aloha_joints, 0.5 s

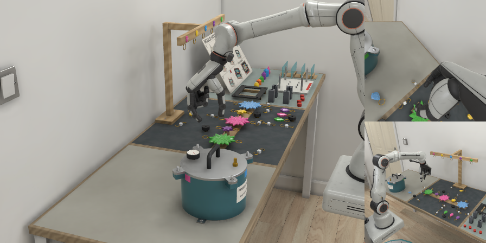R joints -2 11 96 -2 61 -45, 622 83 155, -23 -4 -97, 88 42 -23, 37, tips 22 25 176, 22 104 178, 8 62 105, -14 57 93, -31 56 84. Torso joints 374. Base. Camera -49 1576 790, 43 -82 -37, -89 -45 -3
[-0.035, 0.200, 1.675, -0.027, 1.070, -0.792, 0.27, 0.022, 0.025, 0.176, 0.022, 0.104, 0.178, 0.008, 0.062, 0.105, -0.014, 0.057, 0.093, -0.031, 0.056, 0.084, 0.374, 0.000, 0.000, 0.000]

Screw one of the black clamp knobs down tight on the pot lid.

[0.252, 0.445, 1.450, 0.232, 1.203, -1.523, 0.28, 0.021, 0.026, 0.176, 0.021, 0.107, 0.178, 0.008, 0.062, 0.106, -0.014, 0.057, 0.095, -0.030, 0.056, 0.085, 0.374, 0.000, 0.000, 0.000]
